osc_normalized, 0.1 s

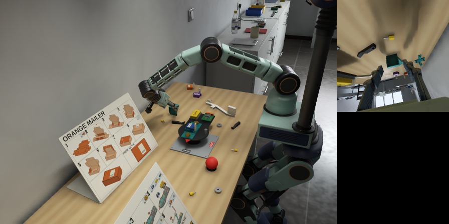R 598 21 74, -7 -71 -70, 100 -8 -1, 68. Base. Camera -34 1288 865, 39 -77 -50, -90 -43 -4

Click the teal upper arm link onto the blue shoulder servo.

[0.000, 0.000, 0.000, 0.000, 0.000, 0.000, 0.01, 0.000, 0.000, 0.000]
